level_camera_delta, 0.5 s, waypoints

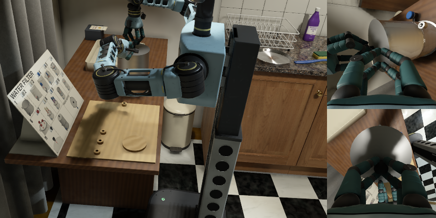R -104 611 1533, 0 100 0, 86 0 -50, 6, tips 19 -11 131, 19 11 131, -19 8 131, -19 -10 130. L -125 629 1465, 26 47 84, -14 88 -45, 0, tips 19 5 130, 19 -6 131, -19 -6 132, -19 4 131. Base. Camera 1681, 4 54 84, 100 -7 0

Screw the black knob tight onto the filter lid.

R500500501501644499494t499507497i500488495m500489495r500509496 L500502500500500500500t500493496i500514493m500516492r500487493 B500500500
